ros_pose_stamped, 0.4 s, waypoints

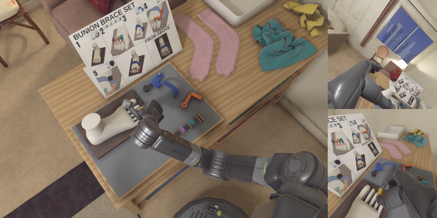R 551 -272 101, 58 -6 -81, -24 -97 -10, 8, tips 15 31 124, 15 62 125, 7 45 63, -10 43 56, -22 42 51. L 527 227 377, 11 -97 -21, -99 -12 2, 96, tips 15 12 123, 21 -106 124, 4 -106 125, -13 -107 122, -28 -104 102. Base. Camera 277 48 1019, 20 -36 -91, -87 -49 0
right_pose: {position: {x: 0.5506, y: -0.2724, z: 0.1013}, orientation: {x: -0.943, y: 0.129, z: -0.307, w: 0.009}}
right_gripper: {position: 0.0082}
right_thumb: {thumb_x: 0.0150, thumb_y: 0.0306, thumb_z: 0.1238}
right_index: {index_x: 0.0153, index_y: 0.0624, index_z: 0.1251}
right_middle: {middle_x: 0.0067, middle_y: 0.0451, middle_z: 0.0631}
right_ring: {ring_x: -0.0102, ring_y: 0.0433, ring_z: 0.0556}
right_little: {little_x: -0.0221, little_y: 0.0419, little_z: 0.0511}
left_pose: {position: {x: 0.5266, y: 0.2271, z: 0.3769}, orientation: {x: 0.585, y: -0.514, z: 0.465, w: 0.422}}
left_gripper: {position: 0.0960}
left_thumb: {thumb_x: 0.0150, thumb_y: 0.0120, thumb_z: 0.1231}
left_index: {index_x: 0.0211, index_y: -0.1056, index_z: 0.1242}
left_middle: {middle_x: 0.0040, middle_y: -0.1062, middle_z: 0.1253}
left_ring: {ring_x: -0.0126, ring_y: -0.1069, ring_z: 0.1215}
left_little: {little_x: -0.0281, little_y: -0.1044, little_z: 0.1022}
base: {forward: 0.0000, left: 0.0000, turn_left: 0.000}

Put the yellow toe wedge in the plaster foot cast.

right_pose: {position: {x: 0.5749, y: -0.2586, z: 0.0899}, orientation: {x: -0.929, y: 0.213, z: -0.303, w: -0.014}}
right_gripper: {position: 0.0000}
right_thumb: {thumb_x: 0.0161, thumb_y: 0.0440, thumb_z: 0.1199}
right_index: {index_x: 0.0172, index_y: 0.0504, index_z: 0.1212}
right_middle: {middle_x: 0.0067, middle_y: 0.0444, middle_z: 0.0637}
right_ring: {ring_x: -0.0104, ring_y: 0.0427, ring_z: 0.0558}
right_little: {little_x: -0.0217, little_y: 0.0419, little_z: 0.0512}
left_pose: {position: {x: 0.5265, y: 0.2266, z: 0.3771}, orientation: {x: 0.584, y: -0.514, z: 0.465, w: 0.422}}
base: {forward: 0.0000, left: 0.0001, turn_left: 0.000}
